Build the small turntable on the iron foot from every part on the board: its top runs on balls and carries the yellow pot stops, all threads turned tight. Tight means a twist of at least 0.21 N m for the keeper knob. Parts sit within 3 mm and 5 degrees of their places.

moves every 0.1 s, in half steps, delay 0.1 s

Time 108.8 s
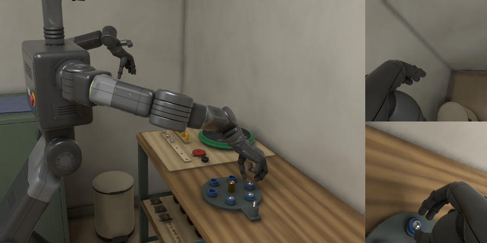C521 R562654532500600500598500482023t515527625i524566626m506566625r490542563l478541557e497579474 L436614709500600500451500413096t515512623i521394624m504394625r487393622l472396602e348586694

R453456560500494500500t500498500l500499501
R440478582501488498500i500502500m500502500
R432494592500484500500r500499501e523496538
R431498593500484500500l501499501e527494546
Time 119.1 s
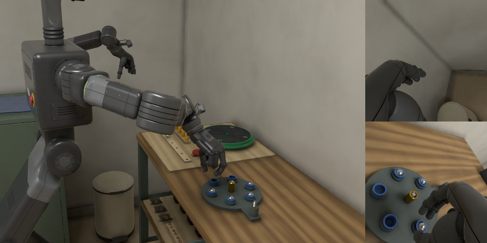C521 R529647530501600500588499453027t515526625i523567626m506568626r490540566l479539560e492577467 L436614709500600500451500413096t515512623i521394624m504394625r487393622l472396602e348587694

R482498615500476500500
R475500612501476498500
R468502611501476498500e543500595
R462502609500476497500
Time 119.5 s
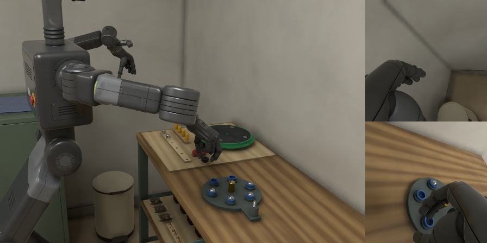C521 R526646553501600500595499468028t515525625i523568626m506568626r490540566l479539560e503579485 L436614710500600500451500413096t515512623i521394624m504394625r487393622l472396602e348587694

R460502607500476497500
R458504608501476498500
R455504608500476500500
R454506605500476500500
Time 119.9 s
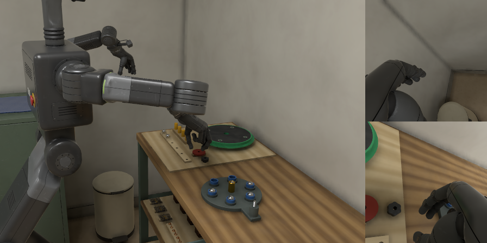C521 R518647576503600500599497484028t515525625i523568626m506568626r490540566l479539560e510579505 L436614710500600500451500413096t515512623i521394624m504394625r487393622l472396602e348587694

R454506602501476498500
R451506603501476498500
R449504603501476498500
R449506603501476498500
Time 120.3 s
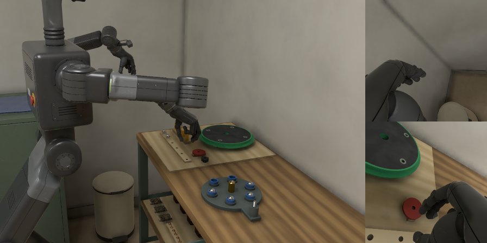C521 R509649597503600500600497501028t515525625i523568626m506568626r490540566l479539560e511582526 L436614710500600500451500413096t515512623i521394624m504394625r487393622l472396602e348587694

R450506601501476498500
R451506600501476498500
R452504595501476498500
R458504585501476498500
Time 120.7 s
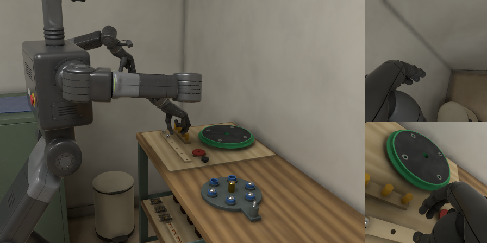C521 R499650619504600500598496517028t515525625i523568626m506568626r490540566l479539560e507583545 L436614710500600500451500413096t515512623i521394624m504394625r487393622l472396602e348587694

R465504570501476498500
R474502551501476498500
R483500530501482498500
R493498512
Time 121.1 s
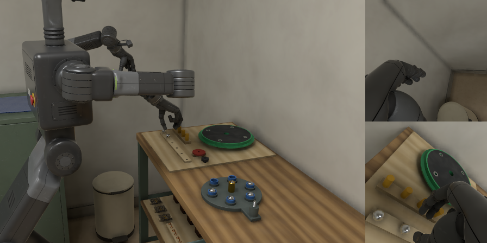C521 R492652634505600501594495533028t515525625i523568626m506568626r490540566l479539560e502584557 L436614710500600500451500413096t515512623i521394624m504394625r487393622l472396602e348587694

R499498502502498501500
hold
hold
hold
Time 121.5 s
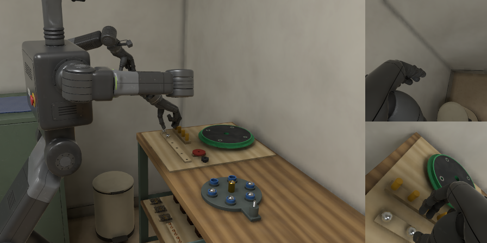C521 R491652636505600502593495537028t515525625i523568626m506568626r490540566l479539560e502584558 L436614710500600500451500413096t515512623i521394624m504394625r487393622l472396602e348587695

hold
hold
R499498494
hold
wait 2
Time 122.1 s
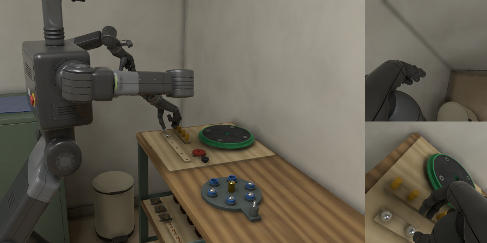C521 R491652635505600502593495537028t515525625i523568626m506568626r490540566l479539560e502584557 L436614710500600500451500413096t515512623i521394624m504394625r487393622l472396602e348587694

R498512496
R496528492
R496540492
R498542493t500505500i500496500m500496500
R498538496t500508500i500494500m500494500
